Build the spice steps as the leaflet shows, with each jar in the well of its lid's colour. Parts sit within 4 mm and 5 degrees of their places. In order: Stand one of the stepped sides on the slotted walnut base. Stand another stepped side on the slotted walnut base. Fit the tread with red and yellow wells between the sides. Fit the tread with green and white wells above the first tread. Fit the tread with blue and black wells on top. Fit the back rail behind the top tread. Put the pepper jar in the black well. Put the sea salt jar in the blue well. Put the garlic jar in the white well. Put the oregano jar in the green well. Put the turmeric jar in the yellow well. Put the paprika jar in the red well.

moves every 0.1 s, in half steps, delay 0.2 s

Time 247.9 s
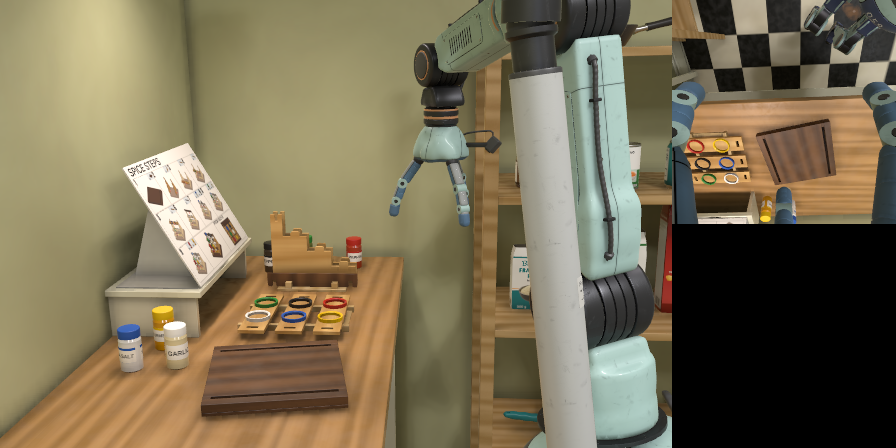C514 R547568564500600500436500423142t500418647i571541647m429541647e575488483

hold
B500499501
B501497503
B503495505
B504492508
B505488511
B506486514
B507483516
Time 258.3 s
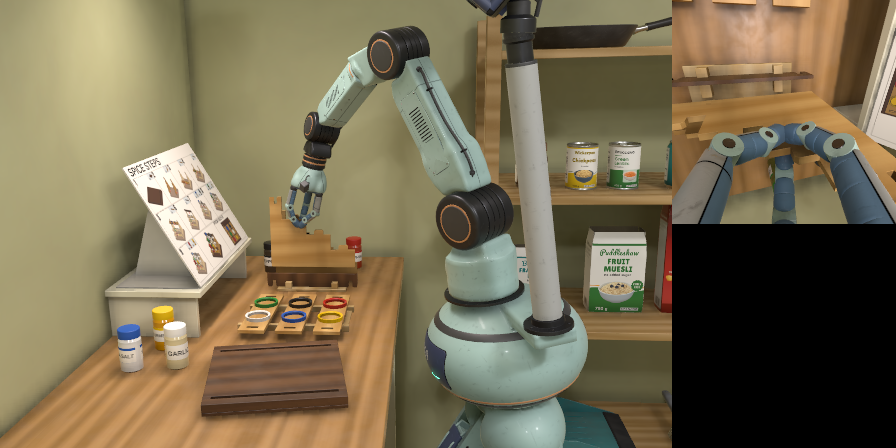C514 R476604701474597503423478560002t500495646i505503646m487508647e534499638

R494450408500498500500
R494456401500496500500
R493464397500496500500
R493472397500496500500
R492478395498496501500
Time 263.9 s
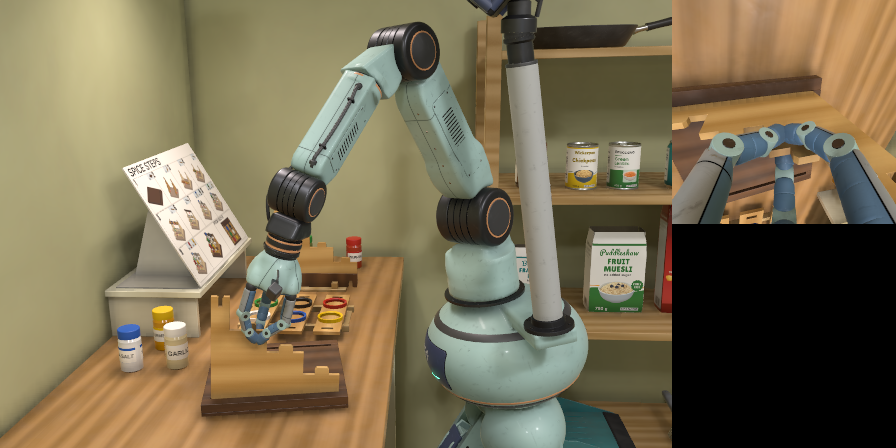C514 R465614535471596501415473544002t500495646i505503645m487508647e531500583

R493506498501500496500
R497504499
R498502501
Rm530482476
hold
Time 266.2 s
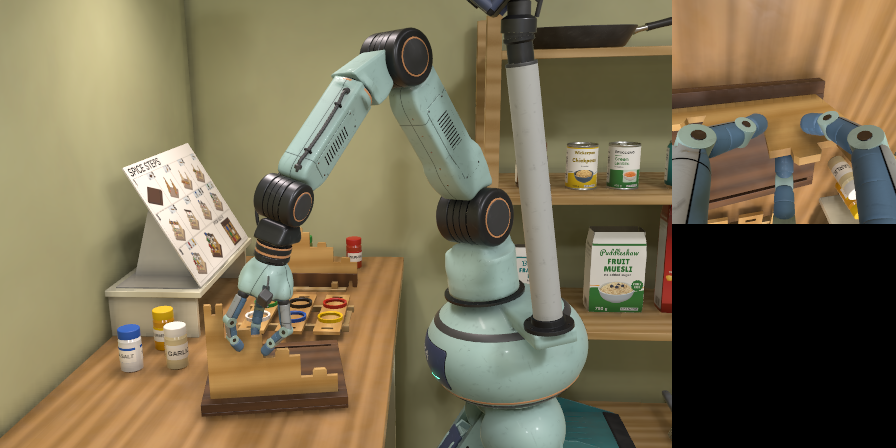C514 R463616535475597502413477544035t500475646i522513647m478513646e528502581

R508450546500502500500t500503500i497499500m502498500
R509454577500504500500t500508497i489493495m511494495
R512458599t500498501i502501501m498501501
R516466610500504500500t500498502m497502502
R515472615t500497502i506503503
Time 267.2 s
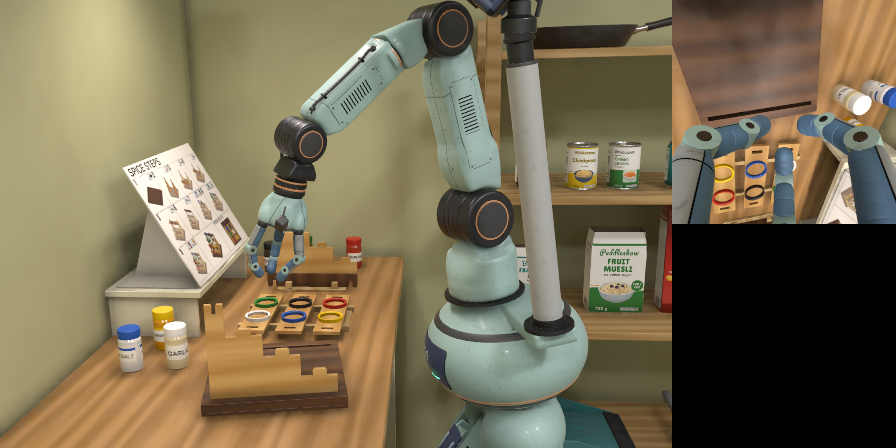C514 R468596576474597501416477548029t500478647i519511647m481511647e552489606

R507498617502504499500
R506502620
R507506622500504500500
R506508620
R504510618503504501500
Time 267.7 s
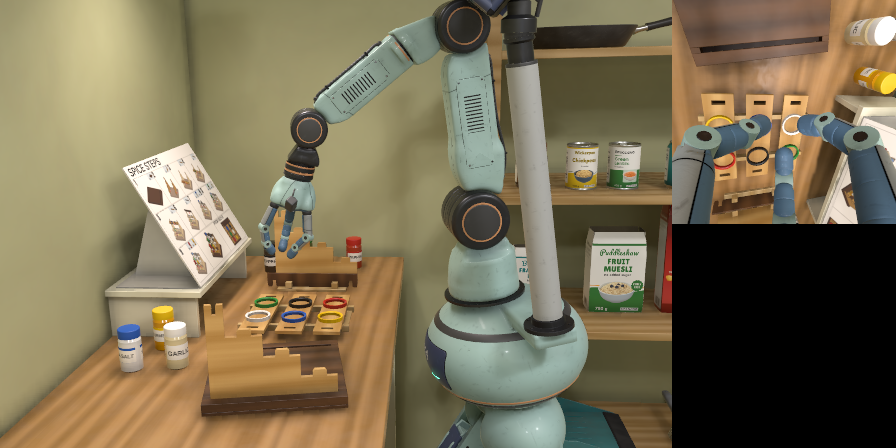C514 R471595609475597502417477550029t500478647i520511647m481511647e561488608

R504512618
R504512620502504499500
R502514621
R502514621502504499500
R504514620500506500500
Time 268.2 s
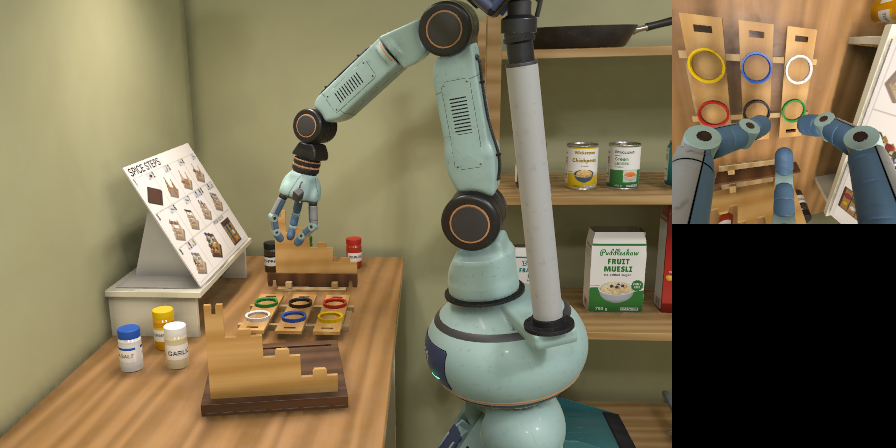C514 R473597641474597502418477553029t500478647i520511647m481511647e555488608

R504514620500506500500
R504512620502506499500
R504512620503506501500
R504512620
R506512620500504500500
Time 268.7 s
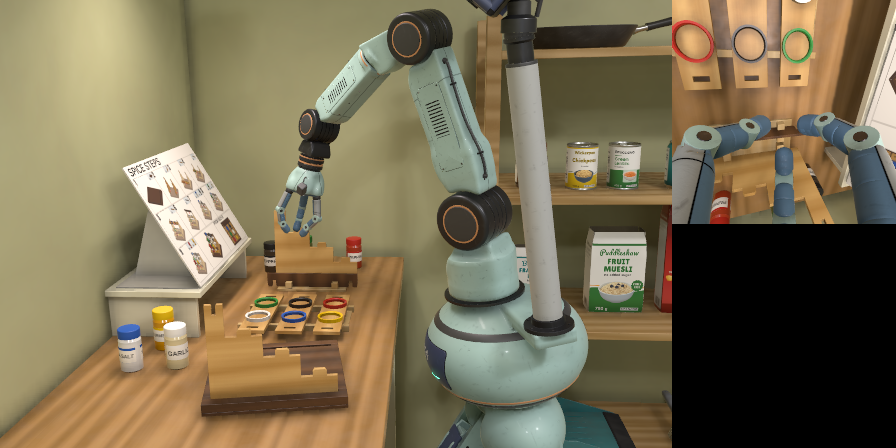C514 R475601674475597502421478557029t500478647i520511647m481511647e542492621

R506510613
R505510601502504499500
R503508577
R502504552
R500502527
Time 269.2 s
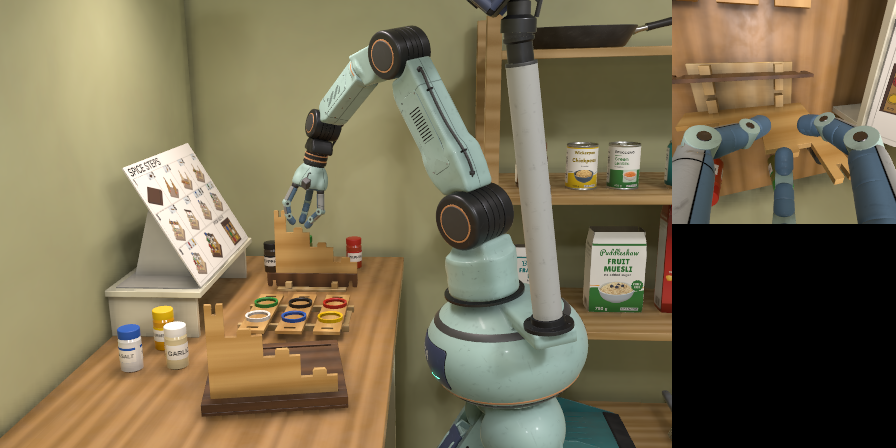C514 R477603705474597502423478560029t500478647i520511647m481511647e534500640

hold
hold
hold
R502514508494502502500
R502528514488502502500t500505500i495498500m504497500
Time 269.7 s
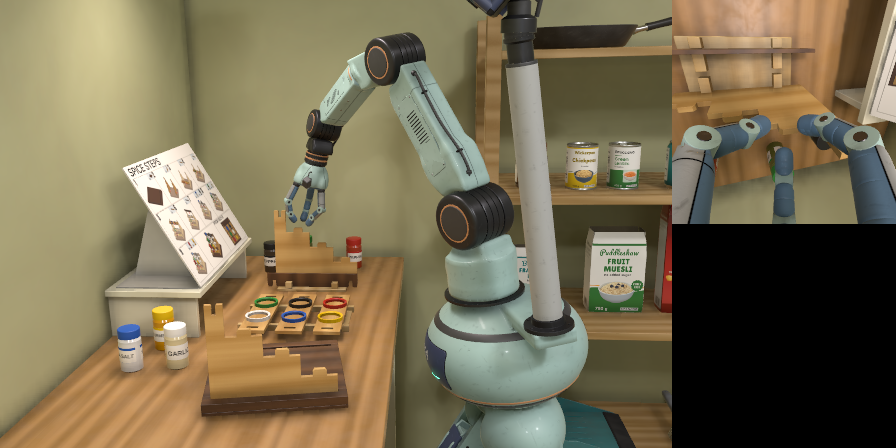C514 R477604712475597503423478560029t500478647i520511647m481511647e533502644

R501542510490500501500
R501548502t500505500i495497500m505497500
R501542497t500505500i495497500m505497500
R499528498t500505500i495497500m505497500
R499516498t500505500i495497500m505497500
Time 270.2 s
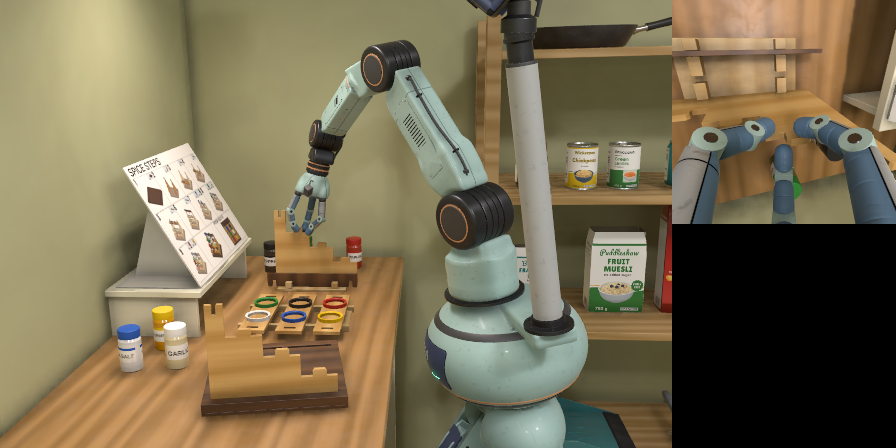C514 R477611714474596497424481562021t500482647i516509647m484509647e530506650

Rt500501500i495497500m501500500
Rt500499500i494497500m501500499
Ri494497499
Rt500505498i493497496m508496496
Rt500515492i482491487m520489488
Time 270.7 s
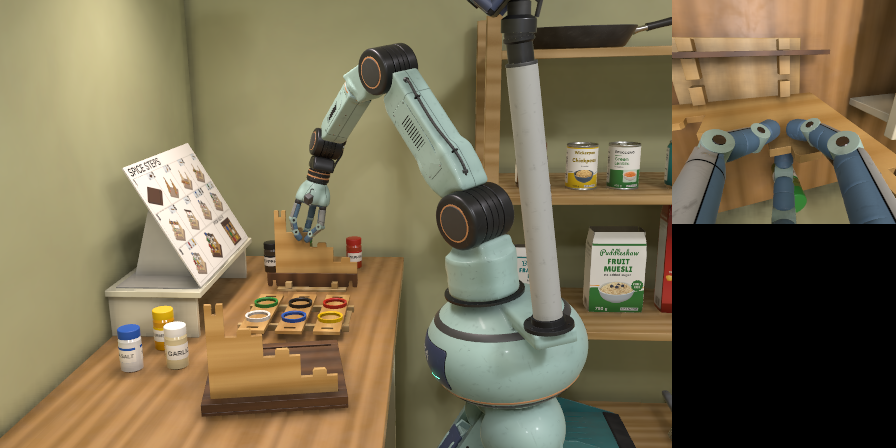C514 R477616714474596498424481562010t500487647i510505648m486508648e529508651

Rt500522486i473486477m530483478
R500500500t500522486i472486476m533481474
Ri473487477
Ri473487477
R500496500
R500480500m532482475
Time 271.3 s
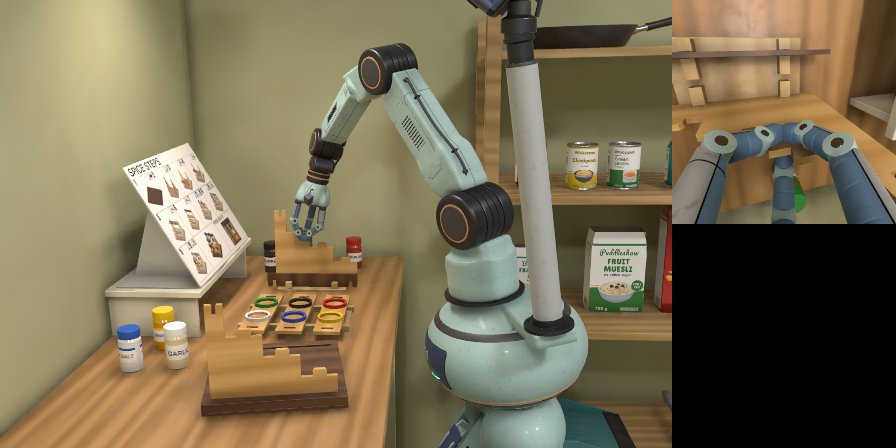C514 R477617714474596498424481562002t500492644i505501645m488507647e529508651

R500464500
R502456499
R502454499m531482475
R500470500
hold
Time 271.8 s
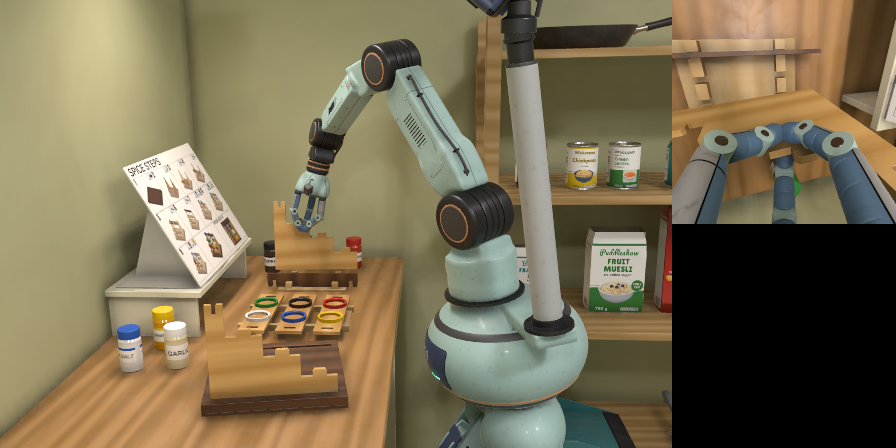C514 R477609714473596498424480562002t500492644i506500645m489507647e531505649

hold
hold
hold
R498484482
R494468460
R491456438
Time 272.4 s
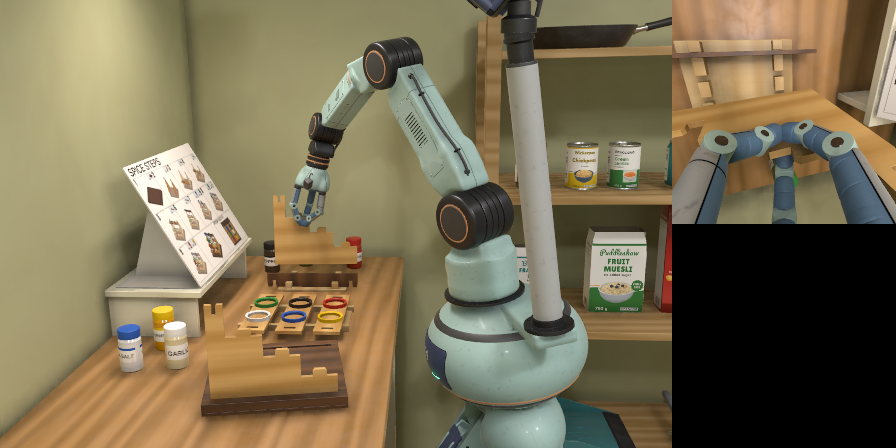C514 R477607714474596498424481562002t500492644i506500645m489507647e532504648

R490450421
R489450411500498500500
R490454407
R488464403500498500500
R487472399500496500500
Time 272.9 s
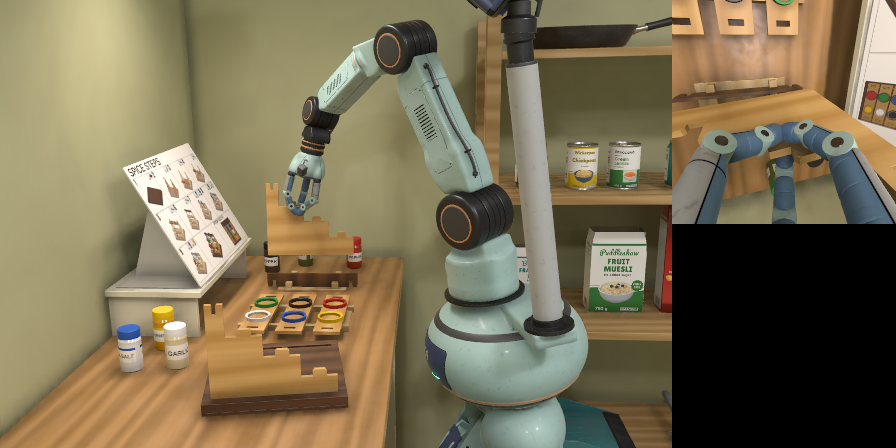C514 R475595696473596498424480561002t500492644i506500645m489507647e537496633

R487478397500496500500
R487484397501496502500
R487488397
R487488397500498500500
R487490397500498500500
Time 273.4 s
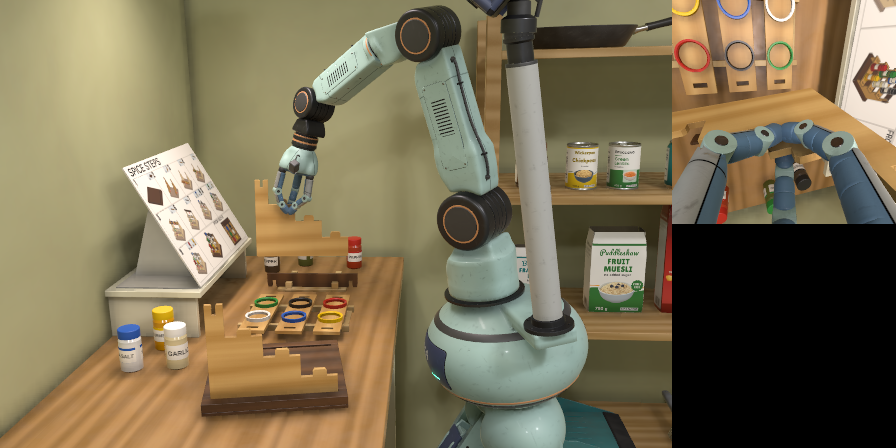C514 R470587665472596499422478559002t500492644i506500645m489507647e547490616

R486494395
R487500397500496500500
R487504397
R487510397
R485516398501498502500
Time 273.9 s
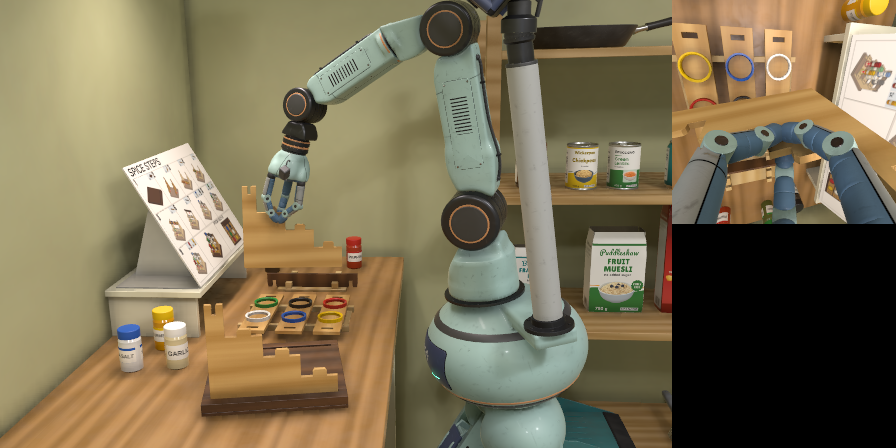C514 R466586636472596500421477557002t500492644i506500645m489507647e556488608

R485524398501496502500
R488530401
R488538403500496500500
R487544406
R487548412501496502500
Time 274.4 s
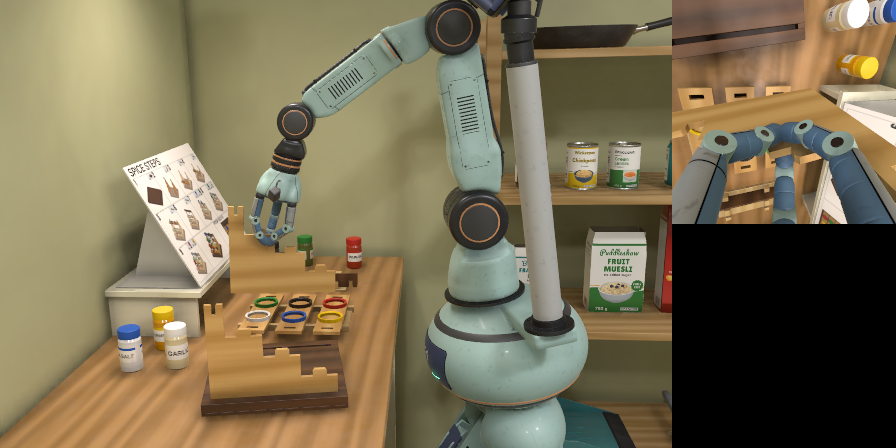C514 R462592608471596501420476555002t500492644i506500645m489507647e557488608

R488550422501496502500
R492544448501496502500
R495536472501496502500
R499520490
hold
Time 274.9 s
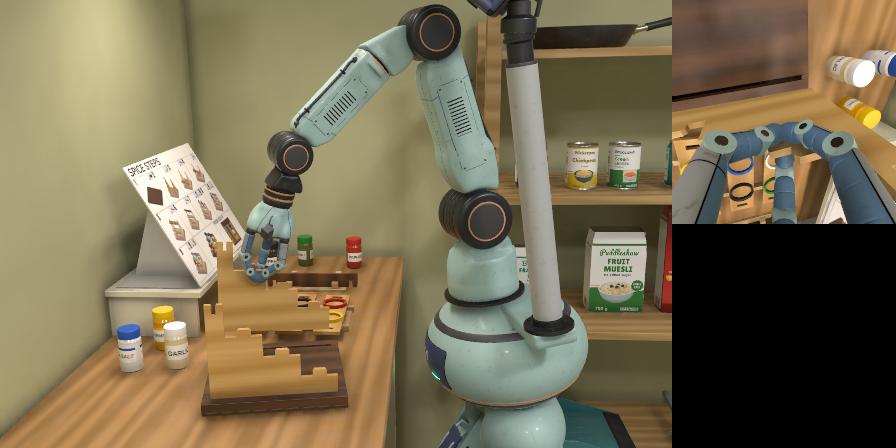C514 R459605588470595501418474551002t500492644i506500645m489507647e545491605

R502500499
hold
R500502500
R502508493
R504516486500502500500
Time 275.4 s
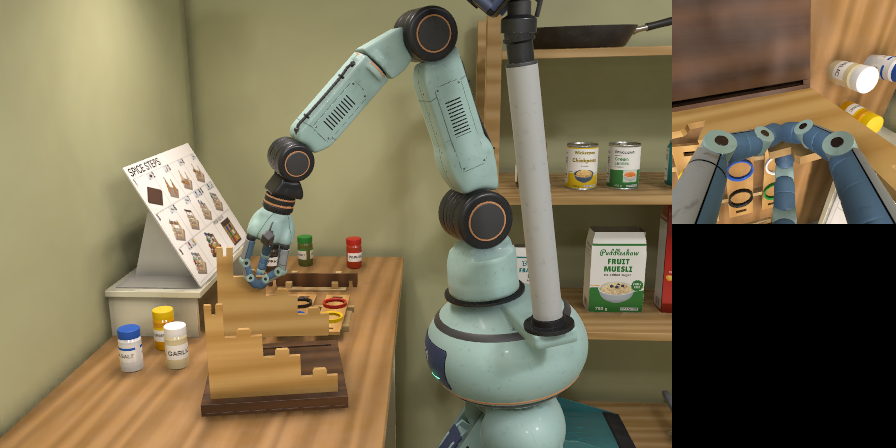C514 R460607587470595501418474551002t500492644i506500645m489507647e544491604

R501516489
R499510496
R499508498
R501508497
R501506502
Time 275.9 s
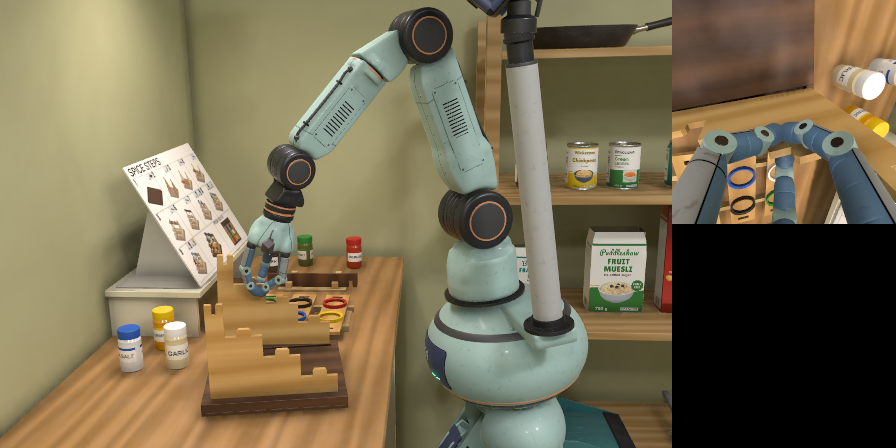C514 R460610585470595501418474551002t500492644i506500645m489507647e541492603

R499504504
R501504502
R501504497
hold
R500502500502500499500
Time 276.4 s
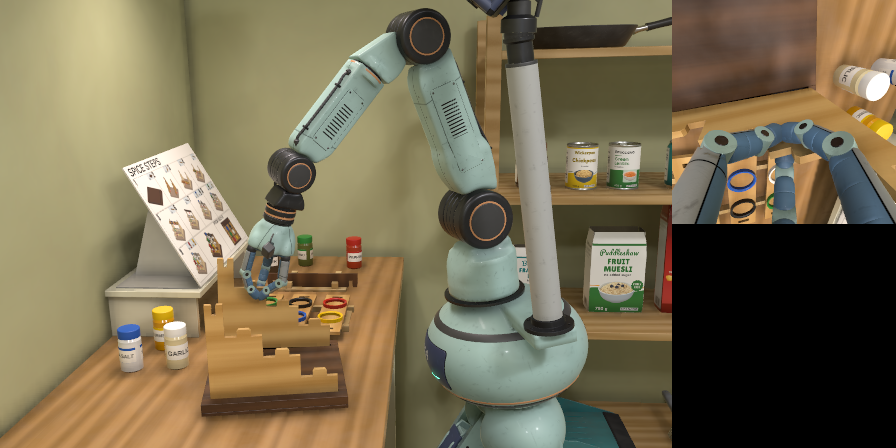C514 R460612586470595501418474551002t500492644i506500645m489507647e540492603

hold
hold
hold
R507504502499500503500
R514508504499500504500
